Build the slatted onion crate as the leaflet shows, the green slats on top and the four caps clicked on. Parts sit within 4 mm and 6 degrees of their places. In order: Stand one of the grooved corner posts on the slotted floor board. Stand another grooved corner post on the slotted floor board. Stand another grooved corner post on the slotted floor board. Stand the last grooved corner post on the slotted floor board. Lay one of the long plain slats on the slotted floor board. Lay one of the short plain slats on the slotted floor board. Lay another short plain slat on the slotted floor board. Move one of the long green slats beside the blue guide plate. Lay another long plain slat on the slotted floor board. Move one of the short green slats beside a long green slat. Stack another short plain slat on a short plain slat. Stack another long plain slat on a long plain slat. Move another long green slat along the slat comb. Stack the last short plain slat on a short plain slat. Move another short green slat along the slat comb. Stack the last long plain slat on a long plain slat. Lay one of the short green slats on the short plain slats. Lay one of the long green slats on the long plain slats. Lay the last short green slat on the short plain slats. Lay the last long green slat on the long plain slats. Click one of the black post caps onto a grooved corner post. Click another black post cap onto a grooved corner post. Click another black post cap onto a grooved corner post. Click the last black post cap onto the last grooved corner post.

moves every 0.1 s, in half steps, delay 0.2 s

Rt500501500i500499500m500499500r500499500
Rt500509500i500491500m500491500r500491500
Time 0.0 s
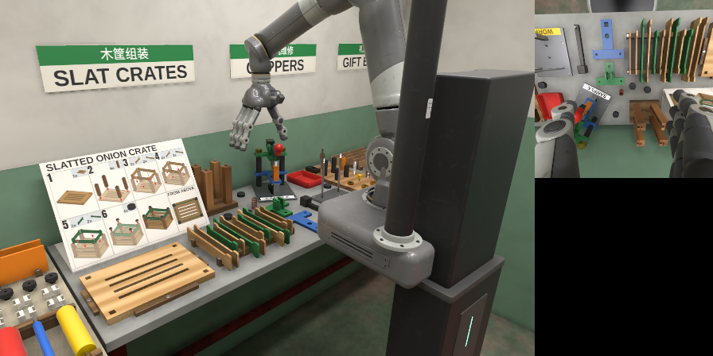C520 R493569543500600500420500440152t500408676i530590678m500590678r470590678e557465475

R500498500t500512500i500488500m500488500r500488500
Rt500511499i500489499m500489499r500489499
R500498500t500508499i500490499m500490499r500490499
Rt500507500i500489500m500489500r500489500
Rt500506500i500488500m500488500r500488500
Rt500507500i500488500m500488500r500488500
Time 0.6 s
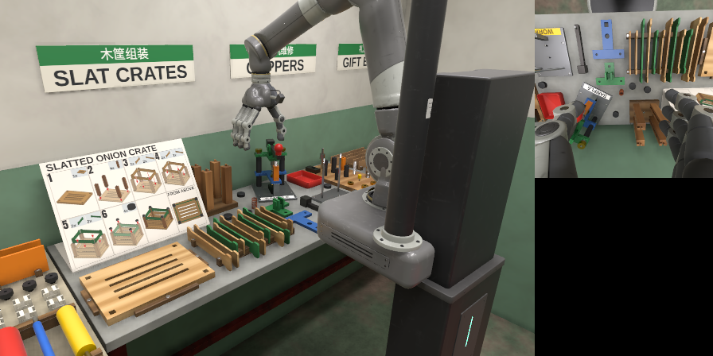C520 R493568543500600500420500440129t500422676i530574678m500574678r470574678e557465475

R500496500t500507499i500488500m500488500r500488500
R500484500t500508499i500488500m500488500r500488500e500484500
R500470500t500509499i500488500m500488500r500488500e500468500
R500464500t500510500i500488500m500488500r500488500e500462500
R500472498t500510500i500488500m500488500r500488500e500470500
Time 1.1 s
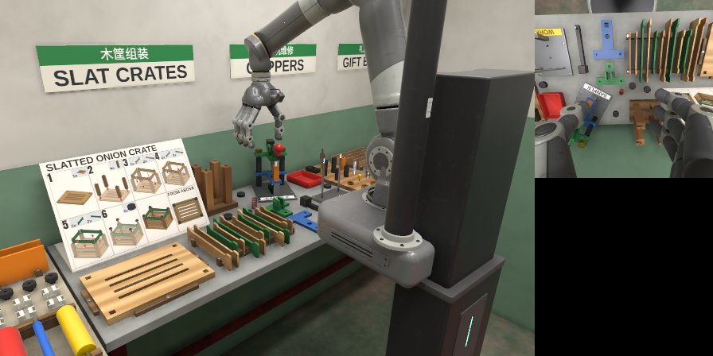C520 R493566543500600500420500440100t500432676i530556678m500556678r470556678e557461475

R500488500t500511500i500488500m500488500r500488500e500484500
Rt500511500i500488500m500488500r500488500
Rt500511500i500488500m500488500r500488500
R500498500t500512500i500489500m500489500r500489500
Rt500512500i500495500m500495500r500495500
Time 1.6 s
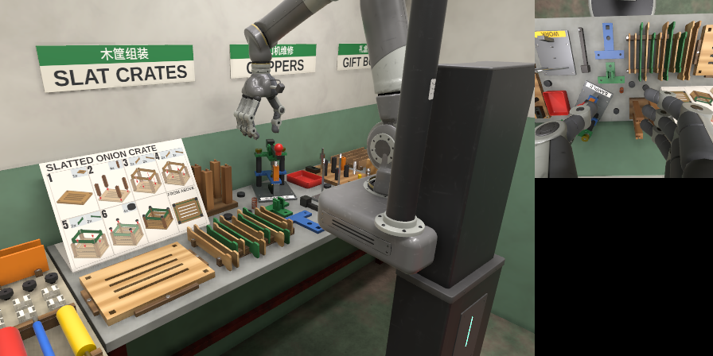C520 R493561543500600500420500440069t500446676i530538678m500538678r470538678e557457475

Rt500512500i500496500m500496500r500496500
Rt500512500 B498500505
Rt500508500i500499500m500499500r500499500 B493500516
Rt500509498i500494499m500494499r500494499 B487500530
R501498494t500504500i500499500m500499500r500499500 B481499544
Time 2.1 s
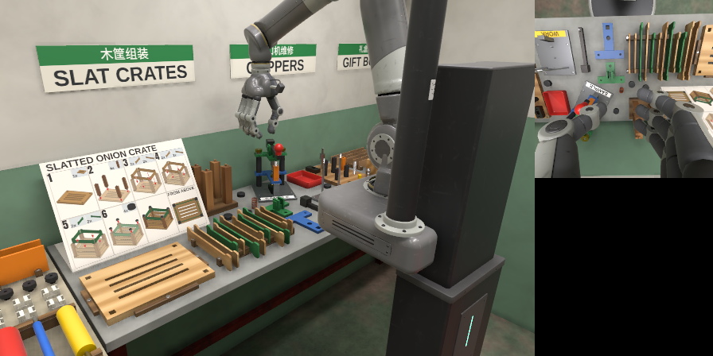C520 R493561541500600500421500439044t500462676i530529678m500529678r470529678e557457474

Rt500507498i500497499m500497499r500497499 B476499555
Rt500499501i500503501m500503501r500503501 B472498562
R500498500t500501501 B469498568
B469498570
R500500498i500501500m500501500r500501500 B469498570
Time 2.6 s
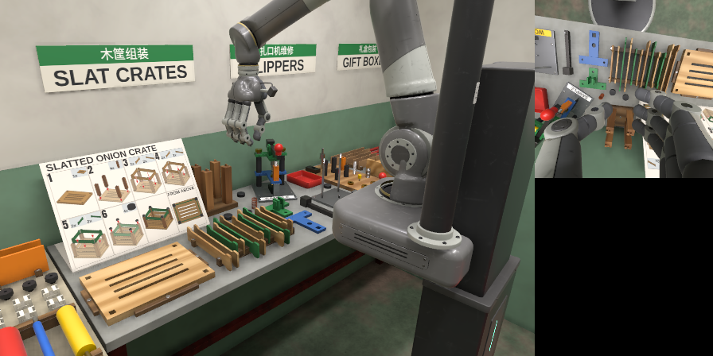C520 R483561512500600500434500425036t500468675i530527678m500527678r470527678e560457457

B470498568
B473498561
B477499552
R499500504 B482499539
B487499528
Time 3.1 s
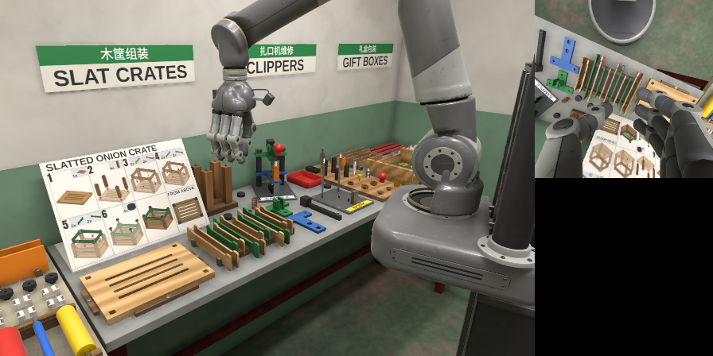C520 R479561471500600500456500410037t500469676i530529678m500529678r470529678e567457439

R499500504 B493500515
R499502504 B503500505
B517500505
B532500509
B545500514
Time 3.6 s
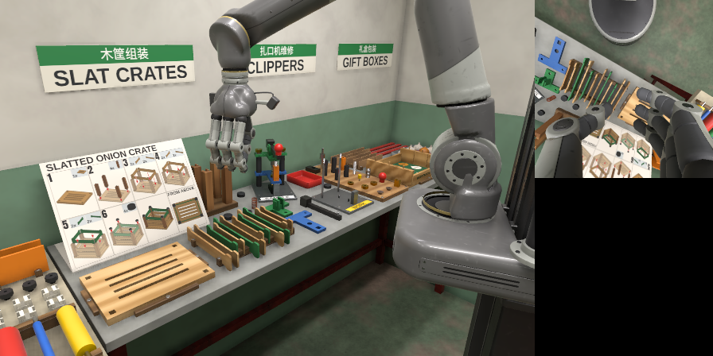C520 R479561462500600500462500407037t500469676i530529678m500529678r470529678e567457437

B553501517
B554501519
B551501516
B543500512
B531500508
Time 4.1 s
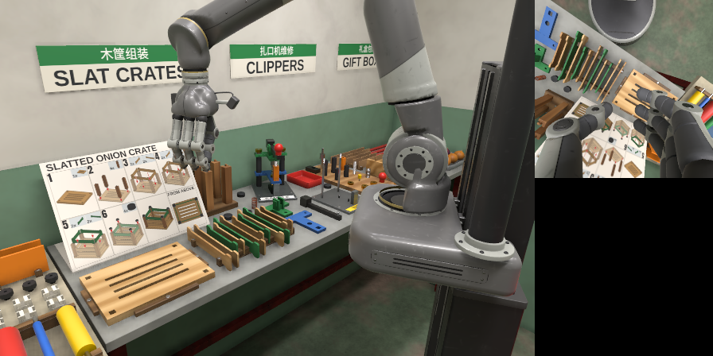C520 R452561464500600500467500406037t500469676i530529678m500529678r470529678e540457444

B515500505
hold
hold
hold
hold
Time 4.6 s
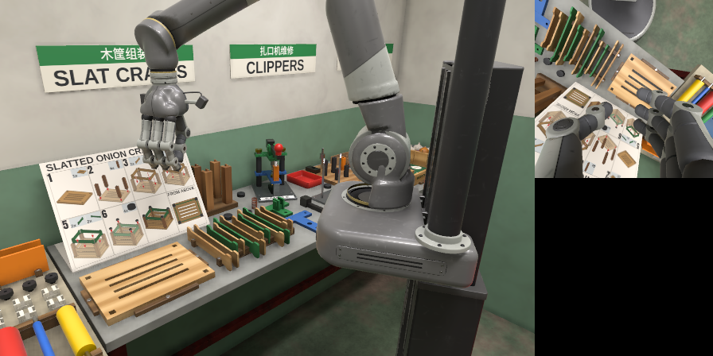C520 R441561464500600500470500405037t500469676i530529678m500529678r470529678e532457446

hold
hold
R504496515500502500500
R507492534500506500500
R513488559498510500500
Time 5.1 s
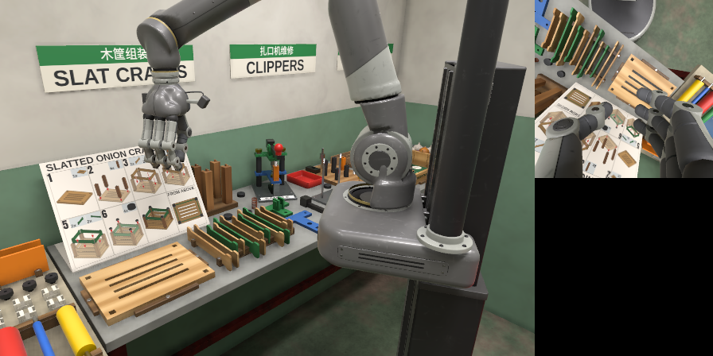C520 R441561465500600500469500405037t500469676i530529678m500529678r470529678e532457446

R518486576498512500500
R516490572500510502500
R513496557500508502500
R511500546500508500500
R511504546500508500500
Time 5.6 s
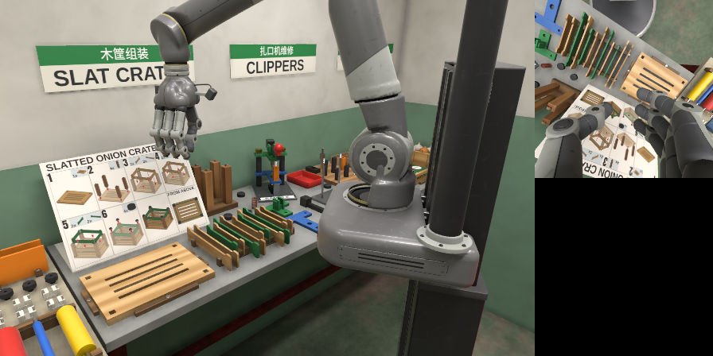C520 R445558481499600499461499408037t500469676i530529678m500529678r470529678e533457449

R515512565500510500500
R518522586500514500500
R520536599498516500500
R523548603498516502500
R523552603500516502500
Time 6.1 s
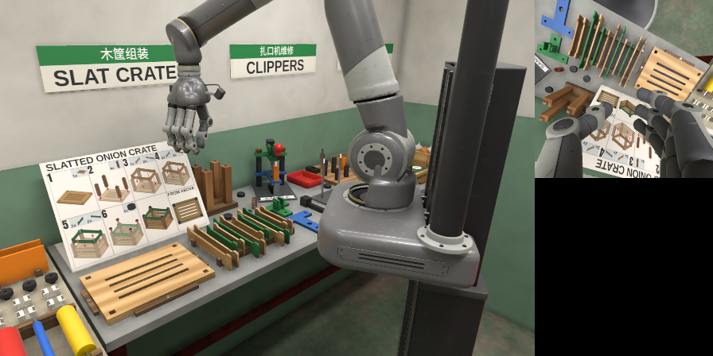C520 R449562500499600498451498413037t500469676i530529678m500529678r470529678e529460456

R523550603500518502500
R522550601500518502500
R523550603502518502500
R524550601502518502500
R524550601500516502500
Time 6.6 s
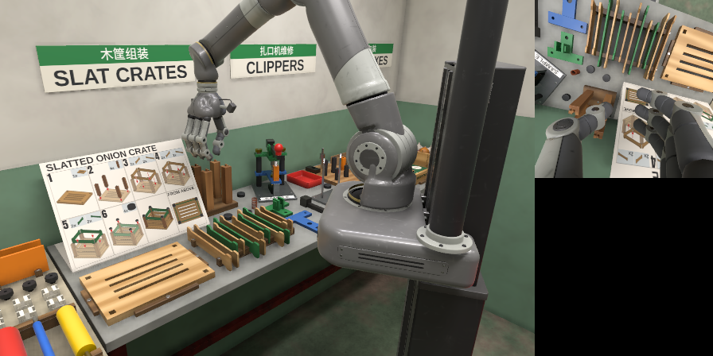C520 R455576529498600496437496422037t500469676i530529678m500529678r470529678e521467471

R521546595500516502500
R518542584502514502500
R513530559502510502500
R508518536502506500500
R503506517502504500500
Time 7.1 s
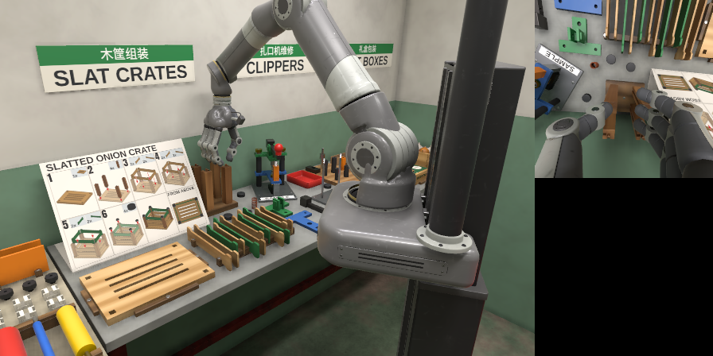C520 R461589555496600496427495432037t500469676i530529678m500529678r470529678e516478486

hold
hold
hold
R502514500
R504528503500498500500t500505500i500495500m500495500r500495500
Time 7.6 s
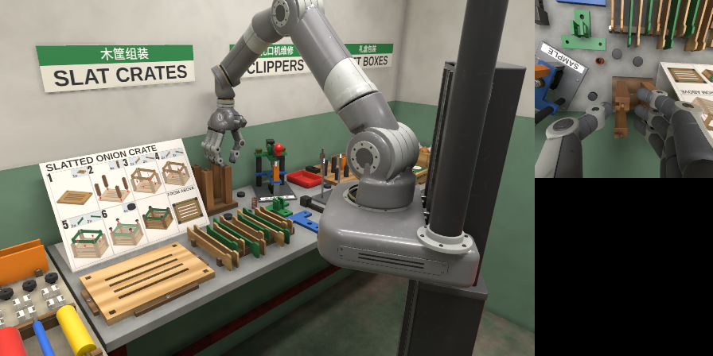C520 R462590558496600497425495434037t500469676i530529678m500529678r470529678e516479487

R502538502t500512500i500488500m500488500r500488500
R500542500t500504499i500498499m500498499r500498499
R498540498t500503500i500497500m500497500r500497500
R500532500t500502499i500499499m500497499r500499499
R502516502t500508498i500494499m500494499r500494499
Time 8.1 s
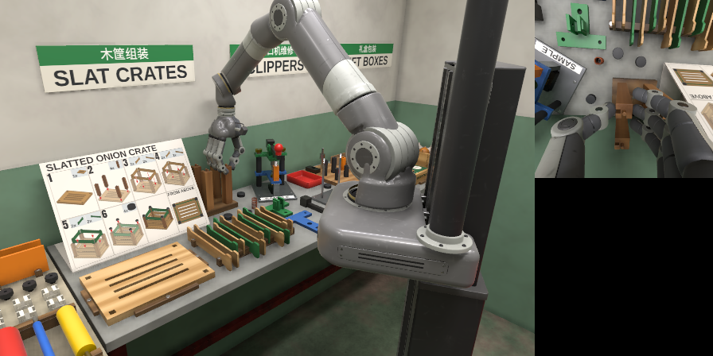C520 R462599558496600497425495434026t500475676i530523678m500524678r470523678e514482490

R504504503t500513496i500492498m500492498r500492498
Rt500515495i500492498m500490497r500492498
hold
Rm500487496
Ri500498500m500486496r500498500
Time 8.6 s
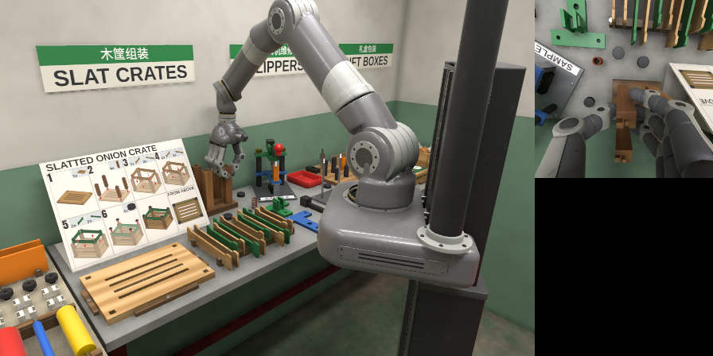C520 R462602559496600497425495434022t500479675i530515676m500525679r470515676e514483491

Rm500485496
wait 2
R502486500
R502472500
R501460496500502500500
R498456486500506500500
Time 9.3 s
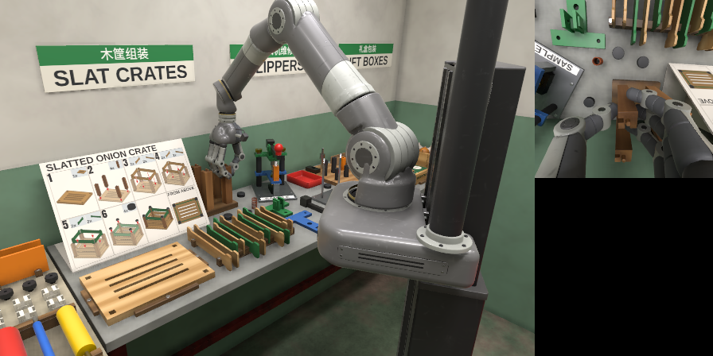C520 R462601559496600497425495434022t500480675i530512676m500525679r470512676e515482490

R493458458500514500500
R488458427500524500500m500483496
R484452402500532498500
R482448390498536498500
R478452387498538500500
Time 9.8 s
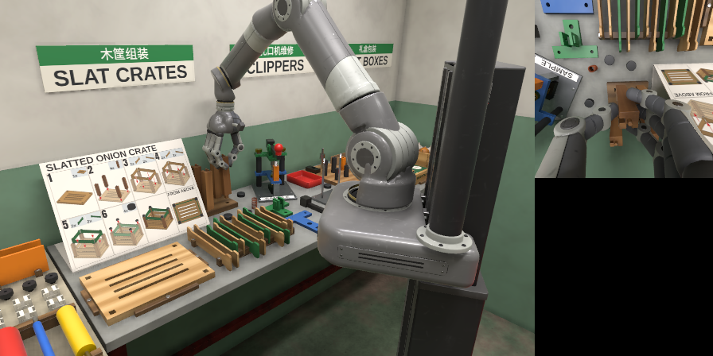C520 R461589547495600498417494445022t500480675i530512676m500526679r470512676e518471477

R474458388498540500500
R465468395498536500500t500510497i500499500m500483494r500499500
R461480408498532500500
R466492434498524498500
R475498455498516500500
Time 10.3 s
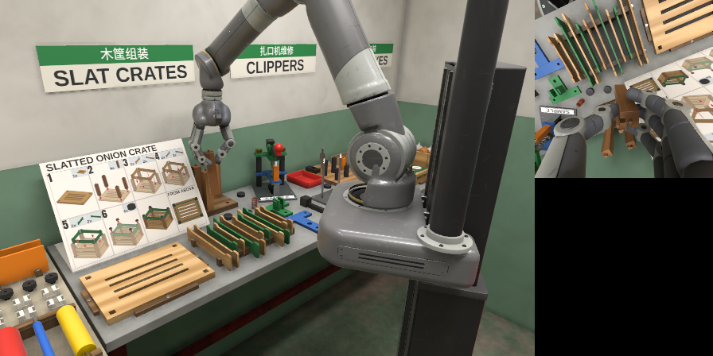C520 R453578516494600499403494478022t500480675i530512676m500525680r470512676e523462459

R469500454498516500500
R457502440500522500500
R440508421500528500500e473506469
R428514409500534502500t500511496i500499500m500482494r500499500
R418520407500538502500
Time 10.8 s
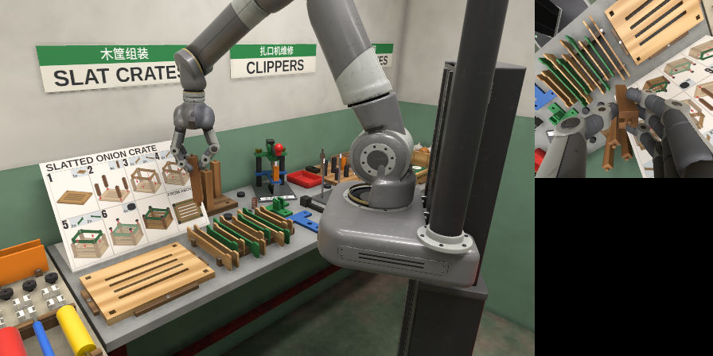C520 R443578500495600500400495499022t500480675i530511676m500525680r470511676e519463453

R416524409498540500500
R415524411498538500500
R415524411500538502500
R416524409500538502500
R416524409500538502500
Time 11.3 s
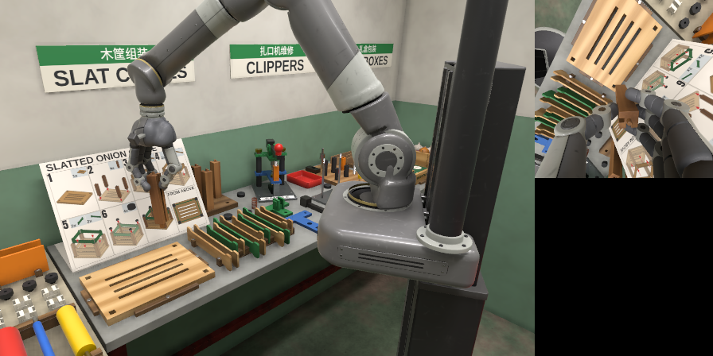C520 R420584475495600501406495534022t500480675i530511676m500525680r470511676e504470443

R415526413500538502500
R417524413500538502500
R424522418500534502500
R435522430500528502500
R459524457500518502500
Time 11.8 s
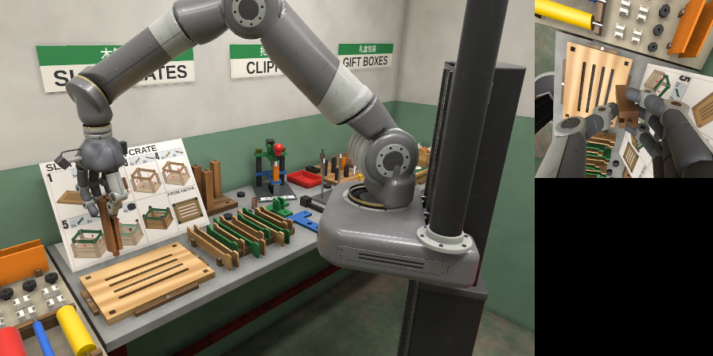C520 R397590450496600503425495566022t500480675i530511676m500525680r470511676e488485431

R481524483500510502500
R495514495
hold
hold
hold
